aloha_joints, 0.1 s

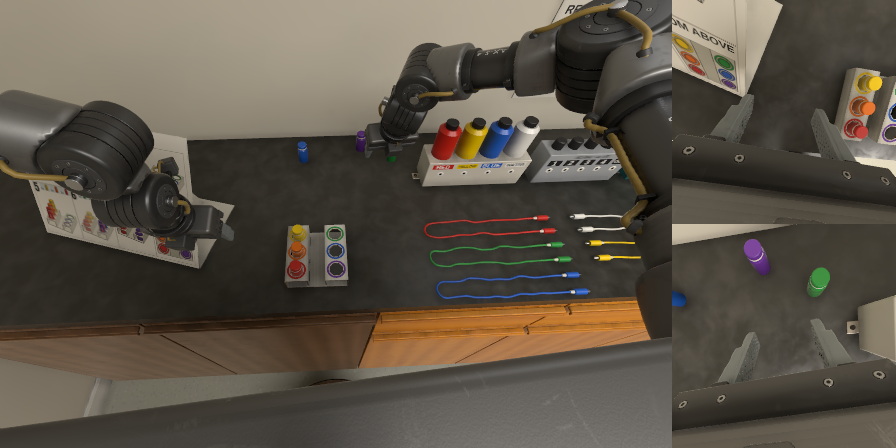R joints 96 20 -121 80 -48 -12 -32, 692 -197 104, 45 2 -89, 4 -100 0, 62. L joints 104 30 -118 133 -67 -25 1, 457 201 147, 34 -5 -94, -15 -99 0, 70. Torso joints 914. Base. Head -7 56. Camera 121 -8 643, 55 -7 -83, -12 -99 0
[1.817, 0.524, -2.054, 2.325, -1.165, -0.429, 0.013, 0.63, 1.671, 0.349, -2.111, 1.391, -0.846, -0.218, -0.561, 0.57, 0.914, 0.000, 0.000, 0.000, -0.121, 0.979]

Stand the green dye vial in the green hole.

[1.814, 0.525, -2.055, 2.324, -1.163, -0.432, 0.011, 0.63, 1.648, 0.322, -2.146, 1.185, -0.813, -0.125, -0.601, 0.57, 0.915, 0.000, 0.000, 0.000, -0.121, 0.979]
